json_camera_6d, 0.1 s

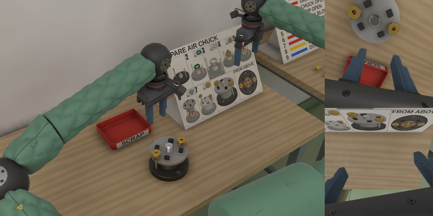R 307 -192 1398, 1 77 63, 67 -48 57, 110. L -19 25 1183, 0 77 63, -73 44 -53, 42. Camera 986, -1 -77 -64
{"right": {"position": [0.307, -0.192, 1.398], "rotation": [-0.746, -0.417, 0.518, 0.665, -0.476, 0.575], "gripper": 0.110}, "left": {"position": [-0.019, 0.025, 1.183], "rotation": [0.688, 0.457, -0.563, -0.725, 0.438, -0.531], "gripper": 0.042}}

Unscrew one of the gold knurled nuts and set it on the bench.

{"right": {"position": [0.308, -0.192, 1.397], "rotation": [-0.746, -0.419, 0.517, 0.665, -0.477, 0.575], "gripper": 0.110}, "left": {"position": [0.019, 0.035, 1.196], "rotation": [0.284, 0.607, -0.743, -0.959, 0.181, -0.219], "gripper": 0.042}}
